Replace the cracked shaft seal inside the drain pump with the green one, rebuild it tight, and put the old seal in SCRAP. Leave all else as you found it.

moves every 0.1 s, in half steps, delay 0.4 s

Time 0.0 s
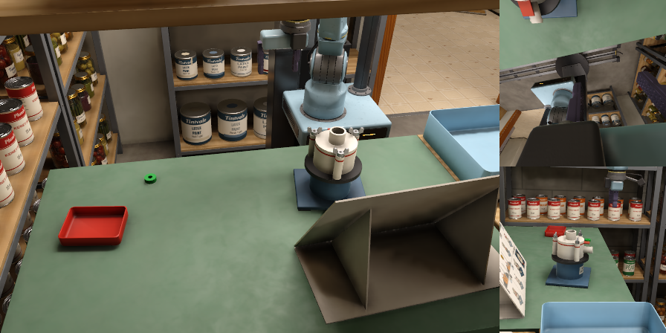C538 R525618497500600500402500482072e558563572

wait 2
R502500500 B500499500
R504500500
R506500502 B500498500
R508500502 B500497500
R506500502 B500495500
R508500502 B500495500
R512500501 B500495500
R514500501 B500494500
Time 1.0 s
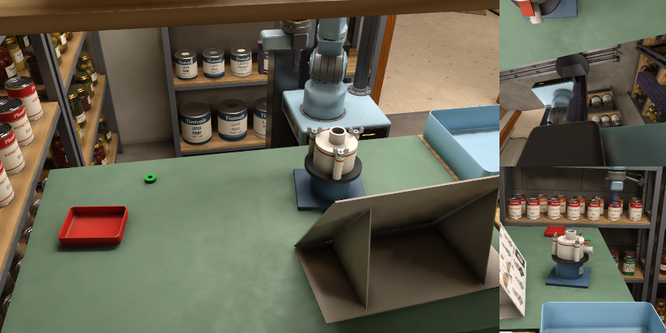C538 R526618497500600500402500482072e558562572

R512500501 B500493500
R514500503 B500492500
R518500503 B500491500
R518500503 B500491500
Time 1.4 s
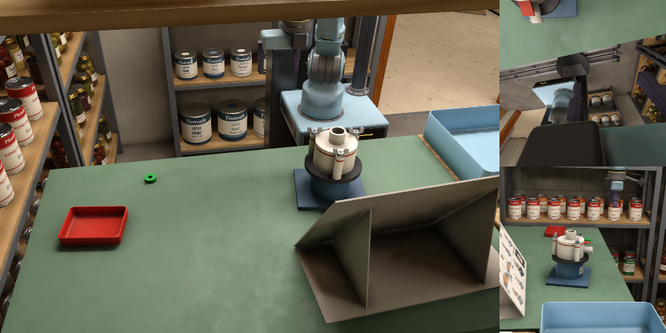C538 R526618497500600500402500482072e556562573

R518500503 B500490500
R522500503 B500490500
R520500503 B500489500
R522500505 B500488500
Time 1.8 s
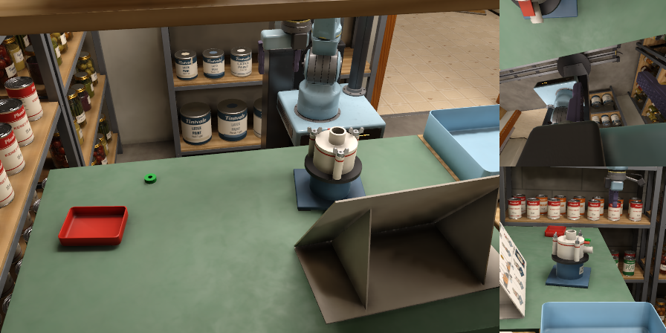C538 R525618497500600500402500482072e554562574

R524500505 B500488500
R524500503 B500488500
R526500503 B500487500
R526500505 B500486500
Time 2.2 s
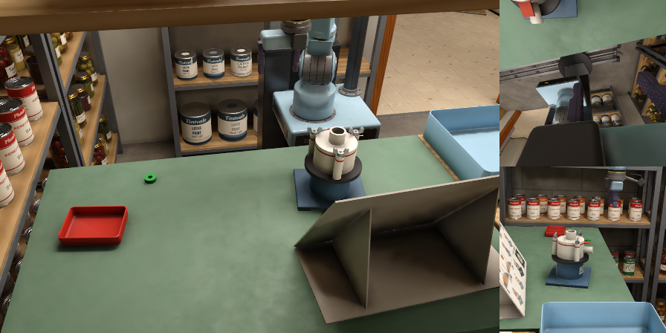C538 R525618497500600500402500482072e550561575

R528500505 B500485500
R528500505 B500485500
R530500505 B499485500
R530500507 B499485500
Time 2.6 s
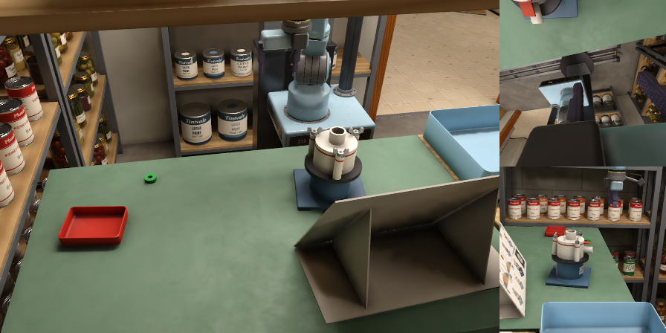C538 R526618496500600500402500482072e546561576

R532500506 B501484500
R530502503 B501484500
R532500504 B499483500
R532498508 B499483500
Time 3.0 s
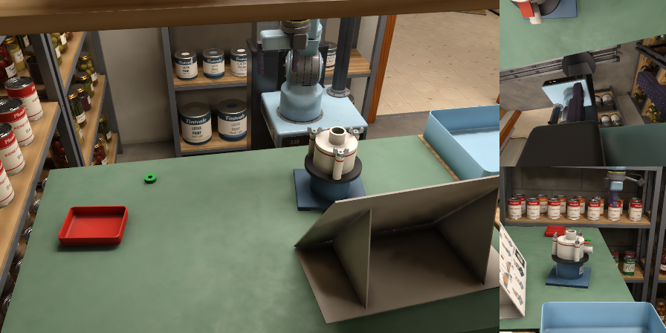C538 R526618497500600500402500482072e540560577

R532500506 B500483500
R534500504 B500483500
R532500506 B500483500
R534500504 B500483500
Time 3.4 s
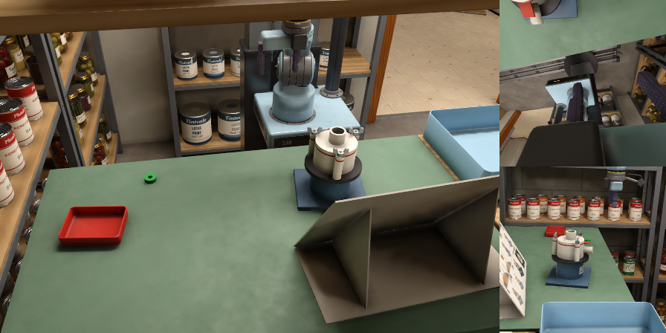C538 R525618497500600500402500482072e534560578

R534500504 B500483500
R534500506 B500483500
R534500506 B500483499
R534500506 B500482499
